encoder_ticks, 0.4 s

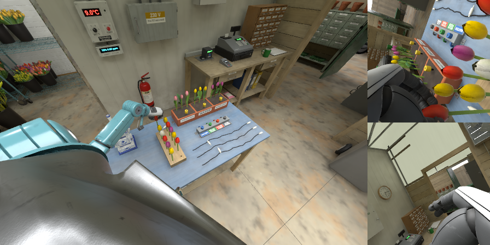R joints 95 50 -38 126 -127 79 -61, 435 -153 855, 57 79 -22, 81 -51 28, 96, tips 15 -12 123, 21 106 124, 4 106 125. L joints -6 33 17 100 39 -56 -46, 424 487 219, 21 40 -89, -89 46 0, 19, tips 15 -29 125, 21 -63 125, 4 -63 125. Torso joints 522. Base. Head 34 49. Camera 83 44 777, 55 37 -75, 56 -83 0
3134,2619,1619,3482,608,2941,1350,96,15,-12,123,21,106,124,4,106,125,1981,2425,2238,3182,2488,1412,1522,19,15,-29,125,21,-63,125,4,-63,125,522,0,0,2048,2438,2601

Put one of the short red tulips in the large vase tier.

3134,2619,1619,3482,607,2942,1350,96,15,-12,123,21,106,124,4,106,125,1998,2477,2305,3148,2540,1353,1566,4,16,-33,124,21,-60,125,4,-61,125,522,0,0,2048,2438,2601
